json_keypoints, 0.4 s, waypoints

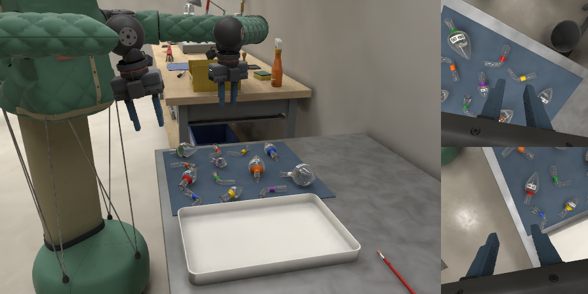R 724 -139 193, 10 15 -98, 70 69 18, 47. L 701 183 170, -4 3 -100, 39 92 1, 28. Camera 1406 -650 488, -61 69 -39, 75 66 0
{"right": {"points": [711.9, -156.9, 310.8, 700.9, -162.5, 186.8, 747.7, -116.3, 198.5]}, "left": {"points": [705.4, 178.6, 289.3, 709.8, 204.5, 169.8, 691.2, 160.5, 169.2]}}

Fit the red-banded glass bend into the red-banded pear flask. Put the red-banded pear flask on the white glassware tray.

{"right": {"points": [728.4, -82.7, 204.5, 718.5, -62.5, 82.0, 781.0, -45.2, 97.9]}, "left": {"points": [709.3, 147.5, 201.0, 714.8, 172.1, 81.3, 689.0, 131.9, 81.3]}}
